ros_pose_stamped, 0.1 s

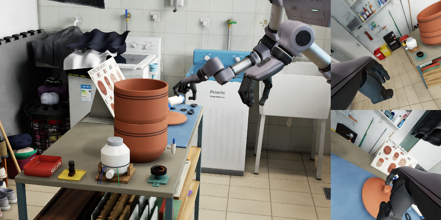R 330 -516 149, 14 -14 -98, 67 -72 20, 28, tips 15 17 108, 24 76 110, 5 43 74, -11 40 66, -27 38 60. L 530 351 386, 0 0 -100, -94 35 0, 24, tips 15 -27 125, 22 -67 126, 5 -67 125, -13 -66 121, -32 -68 109. Base. Camera 1310 1437 754, -39 -87 -29, -91 41 2
right_pose: {position: {x: 0.3302, y: -0.5161, z: 0.1489}, orientation: {x: 0.926, y: 0.363, z: 0.039, w: 0.091}}
right_gripper: {position: 0.0277}
right_thumb: {thumb_x: 0.0155, thumb_y: 0.0169, thumb_z: 0.1082}
right_index: {index_x: 0.0236, index_y: 0.0759, index_z: 0.1098}
right_middle: {middle_x: 0.0050, middle_y: 0.0433, middle_z: 0.0744}
right_ring: {ring_x: -0.0113, ring_y: 0.0401, ring_z: 0.0661}
right_little: {little_x: -0.0270, little_y: 0.0376, little_z: 0.0596}
left_pose: {position: {x: 0.5305, y: 0.3507, z: 0.3860}, orientation: {x: -0.572, y: 0.821, z: 0.003, w: 0.000}}
left_gripper: {position: 0.0242}
left_thumb: {thumb_x: 0.0151, thumb_y: -0.0275, thumb_z: 0.1246}
left_index: {index_x: 0.0222, index_y: -0.0667, index_z: 0.1255}
left_middle: {middle_x: 0.0050, middle_y: -0.0667, middle_z: 0.1254}
left_ring: {ring_x: -0.0125, ring_y: -0.0664, ring_z: 0.1213}
left_little: {little_x: -0.0324, little_y: -0.0676, little_z: 0.1091}
base: {forward: 0.0000, left: 0.0000, turn_left: 0.000}

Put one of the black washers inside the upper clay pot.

right_pose: {position: {x: 0.2999, y: -0.5565, z: 0.1259}, orientation: {x: 0.963, y: 0.261, z: 0.033, w: 0.064}}
right_gripper: {position: 0.0279}
right_thumb: {thumb_x: 0.0155, thumb_y: 0.0167, thumb_z: 0.1081}
right_index: {index_x: 0.0235, index_y: 0.0764, index_z: 0.1098}
right_middle: {middle_x: 0.0050, middle_y: 0.0433, middle_z: 0.0748}
right_ring: {ring_x: -0.0113, ring_y: 0.0398, ring_z: 0.0662}
right_little: {little_x: -0.0271, little_y: 0.0374, little_z: 0.0598}
left_pose: {position: {x: 0.5306, y: 0.3502, z: 0.3862}, orientation: {x: -0.572, y: 0.820, z: 0.003, w: 0.000}}
left_index: {index_x: 0.0224, index_y: -0.0674, index_z: 0.1256}
left_middle: {middle_x: 0.0050, middle_y: -0.0674, middle_z: 0.1252}
left_ring: {ring_x: -0.0128, ring_y: -0.0663, ring_z: 0.1213}
left_little: {little_x: -0.0325, little_y: -0.0674, little_z: 0.1091}
base: {forward: 0.0001, left: 0.0002, turn_left: 0.000}
